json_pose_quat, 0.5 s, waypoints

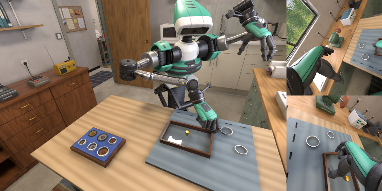R 529 -215 61, -1 1 -100, 100 9 -1, 39, tips 15 10 114, 15 84 115, 6 44 74, -10 40 66, -21 39 60. L 493 27 363, 0 0 -100, -100 0 0, 96, tips 15 12 123, 21 -106 124, 4 -106 125, -13 -107 122, -28 -104 102. Base. Camera 905 -671 564, -81 31 -49, 39 92 -8
{"right": {"position": [0.529, -0.215, 0.061], "rotation": [0.006, -0.673, -0.740, -0.001], "gripper": 0.039, "thumb": [0.015, 0.010, 0.114], "index": [0.015, 0.084, 0.115], "middle": [0.006, 0.044, 0.074], "ring": [-0.010, 0.040, 0.066], "little": [-0.021, 0.039, 0.060]}, "left": {"position": [0.493, 0.027, 0.363], "rotation": [0.000, 0.708, -0.707, 0.000], "gripper": 0.096, "thumb": [0.015, 0.012, 0.123], "index": [0.021, -0.106, 0.124], "middle": [0.004, -0.106, 0.125], "ring": [-0.013, -0.107, 0.122], "little": [-0.028, -0.104, 0.102]}, "base": [0.000, 0.000, 0.000]}

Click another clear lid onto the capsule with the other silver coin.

{"right": {"position": [0.563, -0.107, 0.046], "rotation": [0.004, -0.673, -0.740, 0.002], "index": [0.014, 0.084, 0.115], "little": [-0.021, 0.039, 0.059]}}
